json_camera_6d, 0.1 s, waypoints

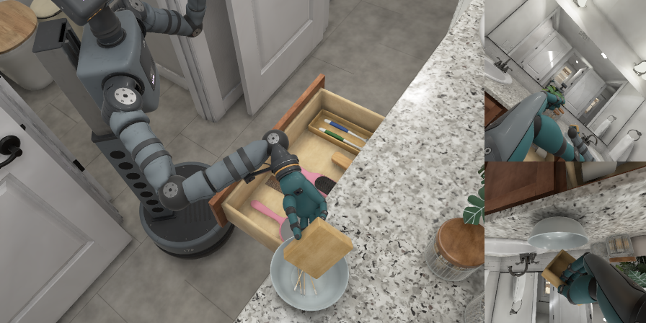R 118 151 821, -9 63 -77, 69 60 41, 0, tips 15 40 125, 22 55 126, 3 53 125, -12 50 122, -28 51 110. L -65 -464 1052, -12 83 -54, -91 13 39, 96, tips 15 12 123, 21 -106 124, 4 -106 125, -13 -107 122, -28 -104 102. Camera 1158, -14 -52 -84
{"right": {"position": [0.118, 0.151, 0.821], "rotation": [-0.719, 0.493, 0.490, 0.689, 0.599, 0.408], "gripper": 0.000, "thumb": [0.015, 0.040, 0.125], "index": [0.022, 0.055, 0.126], "middle": [0.003, 0.053, 0.125], "ring": [-0.012, 0.050, 0.122], "little": [-0.028, 0.051, 0.110]}, "left": {"position": [-0.065, -0.464, 1.052], "rotation": [-0.398, -0.541, -0.741, -0.910, 0.130, 0.393], "gripper": 0.096, "thumb": [0.015, 0.012, 0.123], "index": [0.021, -0.106, 0.124], "middle": [0.004, -0.106, 0.125], "ring": [-0.013, -0.107, 0.122], "little": [-0.028, -0.104, 0.102]}}

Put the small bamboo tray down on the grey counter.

{"right": {"position": [0.128, 0.140, 0.823], "rotation": [-0.654, 0.435, 0.619, 0.739, 0.541, 0.401], "gripper": 0.000, "thumb": [0.013, 0.076, 0.105], "index": [0.019, 0.032, 0.114], "middle": [0.004, 0.045, 0.121], "ring": [-0.011, 0.043, 0.119], "little": [-0.028, 0.051, 0.110]}, "left": {"position": [-0.066, -0.464, 1.052], "rotation": [-0.399, -0.541, -0.740, -0.909, 0.131, 0.395], "gripper": 0.096, "thumb": [0.015, 0.012, 0.123], "index": [0.021, -0.106, 0.124], "middle": [0.004, -0.106, 0.125], "ring": [-0.013, -0.107, 0.122], "little": [-0.028, -0.104, 0.102]}}
